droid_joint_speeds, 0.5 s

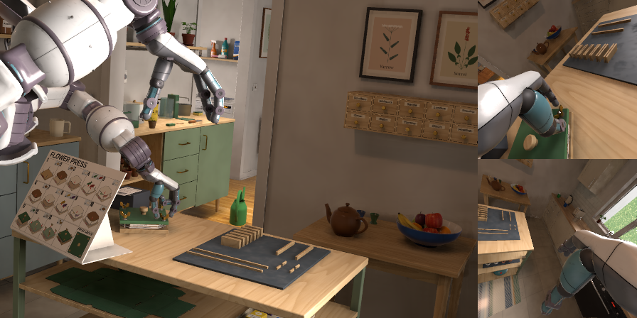R joints 96 105 -40 124 -79 88 -157, 392 -514 532, 1 -1 -100, 100 0 1, 119, tips 21 -14 152, 30 130 154, 6 130 155. L joints 105 68 -116 130 34 -70 97, 566 301 73, 0 0 -100, -95 -31 0, 20, tips 21 -30 153, 22 -86 155, 8 -54 93. Torso joints 534. Base. Camera 69 -1783 687, 34 92 -18, 94 -33 8

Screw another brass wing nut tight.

[0.00, 0.00, 0.00, 0.00, 0.00, 0.00, 0.00, 0.00, 0.000, 0.000, 0.000, 0.000, 0.000, 0.000, 0.000, 0.000, 0.000, 0.00, 0.00, 0.00, 0.00, 0.00, 0.00, 0.00, 0.91, 0.000, -0.011, 0.000, 0.004, 0.020, 0.001, 0.000, 0.000, 0.000, 0.000, 0.000, 0.000, 0.000]
